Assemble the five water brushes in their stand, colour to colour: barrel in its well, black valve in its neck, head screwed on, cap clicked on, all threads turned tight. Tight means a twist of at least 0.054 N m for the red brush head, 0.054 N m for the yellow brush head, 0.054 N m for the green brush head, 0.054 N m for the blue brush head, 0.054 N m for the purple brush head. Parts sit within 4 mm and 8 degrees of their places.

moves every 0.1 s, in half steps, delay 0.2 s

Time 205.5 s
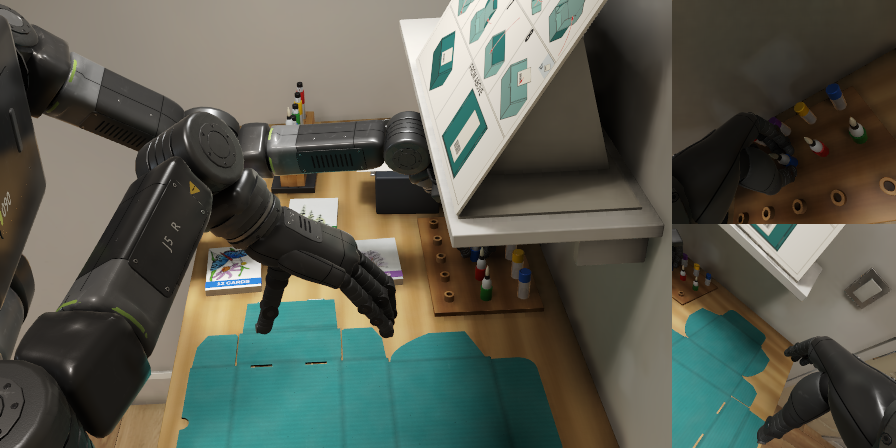C532 R494631424500600500600500509096t515488623i521606624m504606625r487607622l472604602e449593345 L550689536500600500402500480013t515468624i524440626m506440625r490460566l479461559e448643543

Li499503499l501500497
Lt500495499r500500497l501500497
Lr500500497
Ll500499498
hold
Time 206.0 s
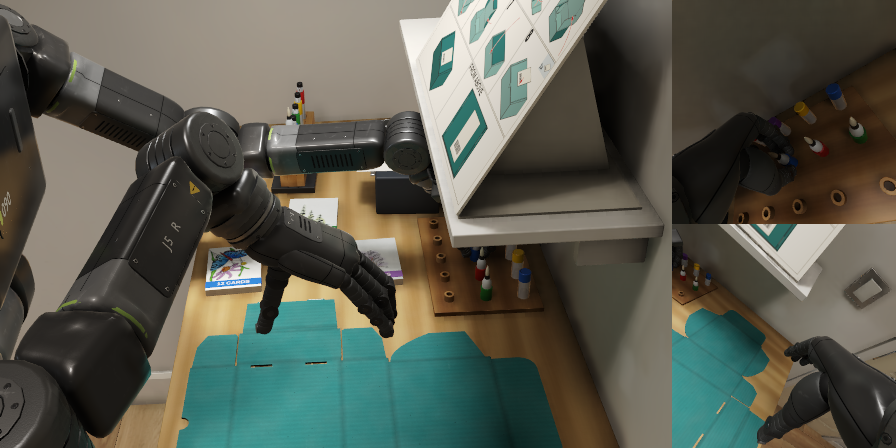C532 R494631424500600500600500509096t515488623i521606624m504606625r487607622l472604602e449593345 L550689536500600500402500480010t515466624i523440625m506441625r490460562l479461556e448643543

L496490501498500494500i500503499r500499498l500499499
L494478502500500485500
L488468503500500477500
L484462502499500473500
L470464519495496474500
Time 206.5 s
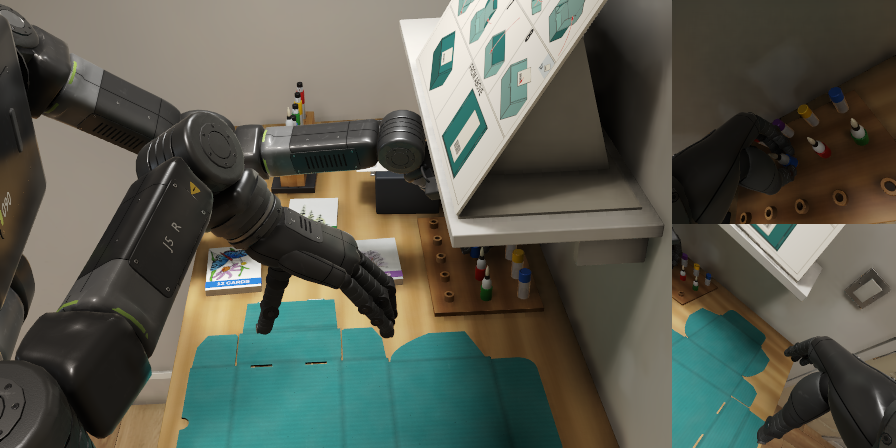C532 R494631424500600500600500509096t515488623i521606624m504606625r487607622l472604602e449593345 L549686536506600500402506480010t515466624i524441625m506441625r490459560l479459554e446645545

L453468540490494478500
L440472567483490484500
L434472583480486487500
L433468587480482495500
L435462585482482503500
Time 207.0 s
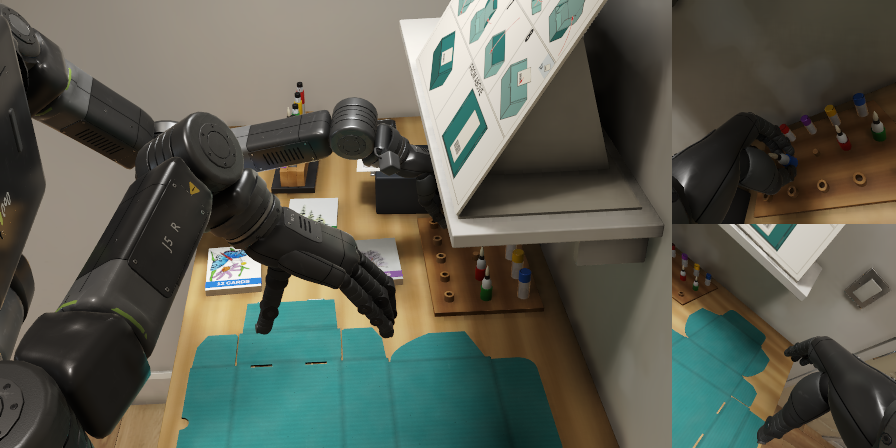C532 R494631424500600500600500509096t515488623i521606624m504606625r487607622l472604602e449593345 L538677548527596492407523471010t515466624i524441625m506441625r490459559l479459554e426654558

L436458582484480511500e461482555
L436458582486478516500
L438456582487476520500
L438458582489474522500
L436460582495472520500
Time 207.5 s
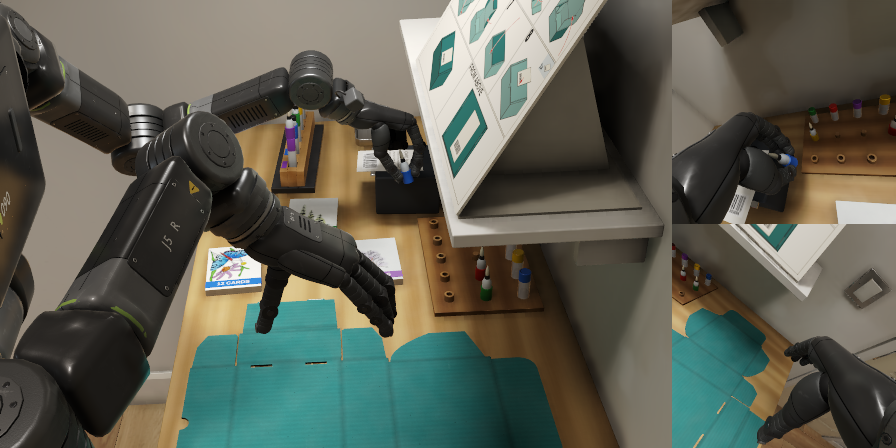C532 R494631424500600500600500509096t515488623i521606624m504606625r487607622l472604602e449593345 L522668567522596483413512453010t515466624i524441625m506441625r490459559l479459554e417652569

L434464583497470519500
L434468581500468516500
L432474582504466513500
L429478580508466512500
L430482576509464510500
